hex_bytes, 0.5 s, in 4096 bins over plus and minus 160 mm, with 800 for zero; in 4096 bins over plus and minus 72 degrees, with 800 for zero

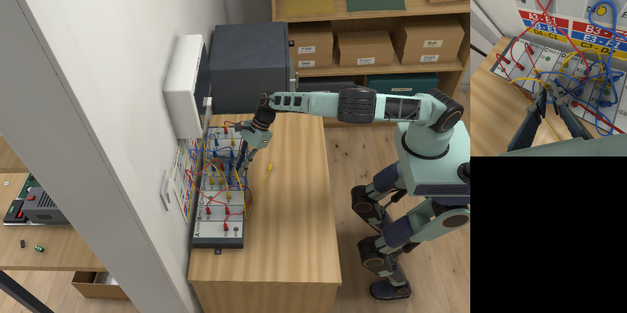R -95 1125 910, -46 82 -34, -59 1 81, 12. Base. Camera 2005, -7 75 65, 100 10 0

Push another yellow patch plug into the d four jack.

7267FF8C2800800800FFF800800800
